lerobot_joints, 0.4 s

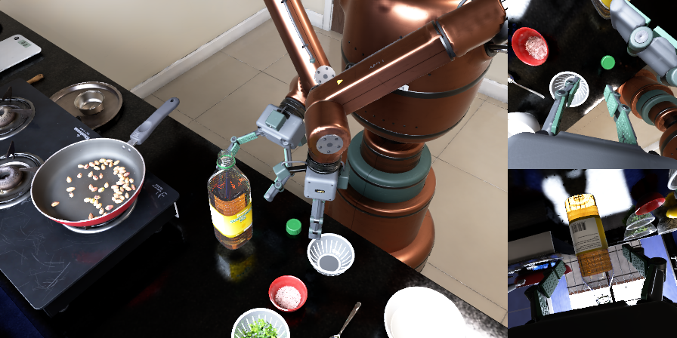R joints 127 35 -120 108 -140 61 -54, 709 -38 150, 90 4 -43, -4 100 0, 124. L joints 129 38 -129 91 136 -55 168, 650 121 92, 0 0 -100, -87 -50 0, 58. Torso joints 341. Camera 1183 440 924, -49 -46 -74, -66 75 -3
{"right_j1.pos": 127.4, "right_j2.pos": 34.8, "right_j3.pos": -120.3, "right_j4.pos": 107.9, "right_j5.pos": -140.3, "right_j6.pos": 60.8, "right_j7.pos": -54.2, "right_grip.pos": 90, "left_j1.pos": 128.7, "left_j2.pos": 38.0, "left_j3.pos": -128.6, "left_j4.pos": 90.7, "left_j5.pos": 135.9, "left_j6.pos": -54.8, "left_j7.pos": 167.9, "left_grip.pos": 42, "t1.pos": 340.7}

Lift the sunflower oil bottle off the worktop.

{"right_j1.pos": 123.5, "right_j2.pos": 32.4, "right_j3.pos": -121.8, "right_j4.pos": 98.2, "right_j5.pos": -141.8, "right_j6.pos": 54.9, "right_j7.pos": -56.4, "right_grip.pos": 90, "left_j1.pos": 128.8, "left_j2.pos": 38.1, "left_j3.pos": -128.6, "left_j4.pos": 90.7, "left_j5.pos": 135.9, "left_j6.pos": -55.0, "left_j7.pos": 167.8, "left_grip.pos": 42, "t1.pos": 339.6}
